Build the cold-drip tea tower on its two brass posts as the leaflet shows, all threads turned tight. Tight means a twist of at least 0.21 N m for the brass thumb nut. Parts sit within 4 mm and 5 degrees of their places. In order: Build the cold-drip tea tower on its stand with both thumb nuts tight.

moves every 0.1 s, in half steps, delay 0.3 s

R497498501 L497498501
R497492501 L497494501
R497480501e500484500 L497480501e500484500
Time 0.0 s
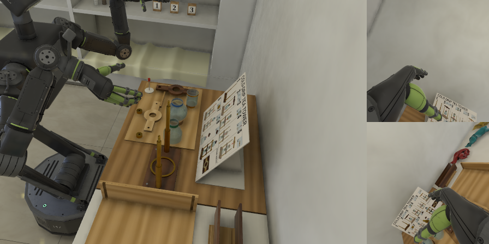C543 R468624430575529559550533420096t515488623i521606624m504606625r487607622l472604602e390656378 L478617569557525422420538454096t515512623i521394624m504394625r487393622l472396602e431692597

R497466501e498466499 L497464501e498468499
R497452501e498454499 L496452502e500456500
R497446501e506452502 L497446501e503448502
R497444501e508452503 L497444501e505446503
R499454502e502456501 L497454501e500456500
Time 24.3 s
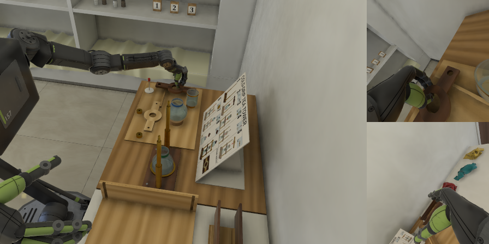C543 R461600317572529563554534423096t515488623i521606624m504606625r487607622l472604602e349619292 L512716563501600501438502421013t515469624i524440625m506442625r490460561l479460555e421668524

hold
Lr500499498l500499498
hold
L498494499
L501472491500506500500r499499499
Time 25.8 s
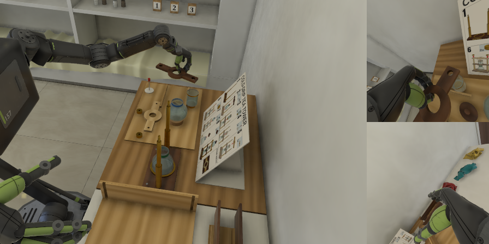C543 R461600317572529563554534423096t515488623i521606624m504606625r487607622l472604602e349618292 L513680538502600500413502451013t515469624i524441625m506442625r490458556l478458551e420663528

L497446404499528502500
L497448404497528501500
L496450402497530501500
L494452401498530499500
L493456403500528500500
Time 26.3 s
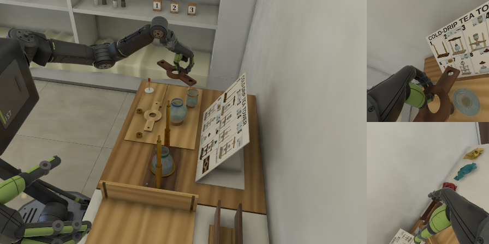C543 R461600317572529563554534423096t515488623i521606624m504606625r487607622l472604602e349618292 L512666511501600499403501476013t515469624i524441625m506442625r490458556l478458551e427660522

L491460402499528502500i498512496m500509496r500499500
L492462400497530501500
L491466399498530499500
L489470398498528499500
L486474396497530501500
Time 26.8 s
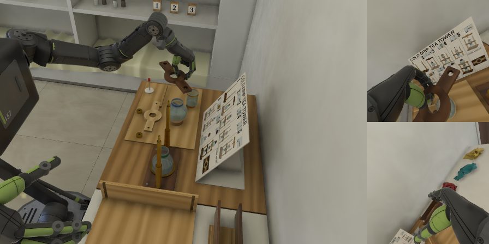C543 R461600317572529563554534423096t515488623i521606624m504606625r487607622l472604602e349618292 L510654483500600499400500504013t515469624i524441625m507442625r490457556l478458551e435656511

L484480395499530502500e521482456
L483486397500530500500e518486452
L480490397498530499500
L479496399497528501500
L481498403498528499500e513482465
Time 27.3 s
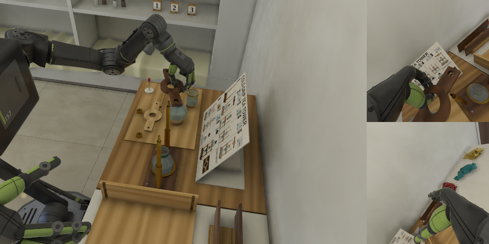C543 R461600317572529563554534423096t515488623i521606624m504606625r487607622l472604602e349618292 L507649454500600499405500532013t515469624i524441625m507442625r490457556l478458551e442652498

L483500415498524499500t504478493e510472488
L482502432497520501500e509470494
L487502449497514501500e506476494
L491502466498510499500e504488490
L494506484e500500496
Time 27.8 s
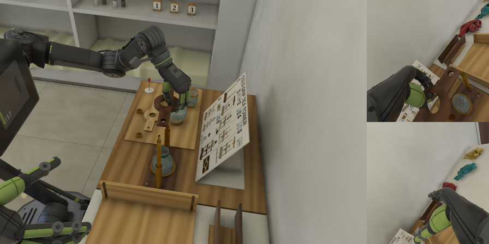C543 R461600317572529563554534423096t515488623i521606624m504606625r487607622l472604602e349619292 L502649430499600498415500552013t515469624i524441625m507442625r490457556l478458551e444649490

L497508498e499506497
L500506504e499504502
L498502503e501500498
hold
hold
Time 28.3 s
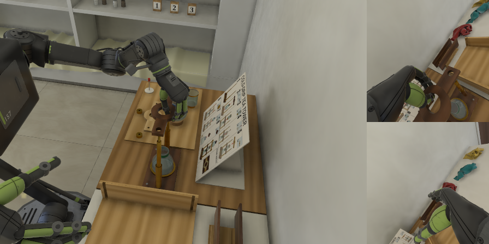C543 R461600317572529563554534423096t515488623i521606624m504606625r487607622l472604602e349618292 L501651424499600497418501558013t515469624i524441625m507442625r490457556l478458551e445646490

hold
hold
hold
L497498505
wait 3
L498506506501500503500
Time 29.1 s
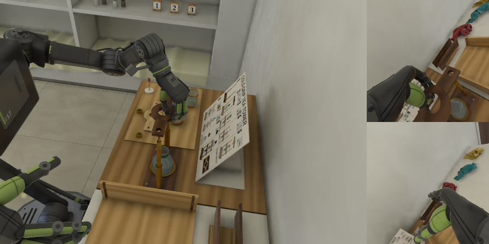C543 R461600317572529563554534423096t515488623i521606624m504606625r487607622l472604602e349619292 L501651424499600497418501558013t515469624i524441625m507442625r490457556l478458551e445647490

L498516511502498504500
L498526511
L497528505
L498524503
L498518503
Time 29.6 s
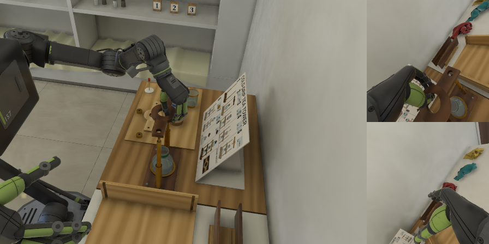C543 R461600317572529563554534423096t515488623i521606624m504606625r487607622l472604602e349619292 L501655425497600498418499557013t515469624i524441625m507442625r490457556l478458551e444649491

L498512503
L499508502
Lt504478492i498512495m499508497
L496500502
hold
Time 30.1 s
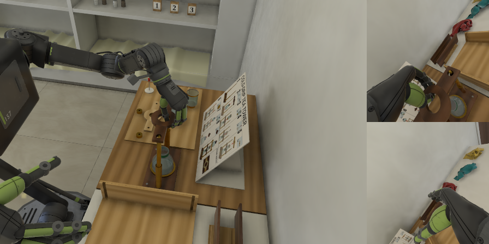C543 R461600317572529563554534423096t515488623i521606624m504606625r487607622l472604602e349619292 L501660425498600498418499557013t515469624i524441625m507442625r490457556l478458551e443652492

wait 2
L499498502
L498500499503500499500
L498502499
L497502501
L498506503
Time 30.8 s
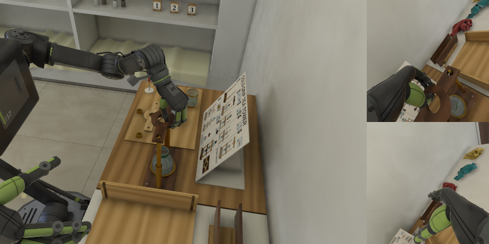C543 R461600317572529563554534423096t515488623i521606624m504606625r487607622l472604602e349619292 L501661425498600498418499557013t515469624i524441625m506442625r490457556l478458551e443652492

L498506503
L499504502
hold
hold
hold
